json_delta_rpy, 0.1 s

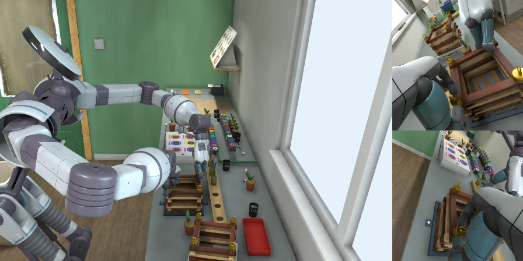R 570 -68 118, 1 -1 -100, 35 94 0, 14, tips 24 34 133, 26 82 135, 9 54 87. L 701 62 118, -1 1 -100, -16 99 1, 14, tips 25 -34 133, 26 -82 135, 9 -53 89. Base. Camera 602 -1278 976, 5 91 -42, 100 -4 3

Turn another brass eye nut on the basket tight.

{"right": {"position": {"x": -0.1, "y": 0.5, "z": -0.3}, "rotation": {"roll": -0.2, "pitch": 0.0, "yaw": 6.0}}, "left": {"rotation": {"roll": 0.0, "pitch": 0.1, "yaw": 6.4}}}
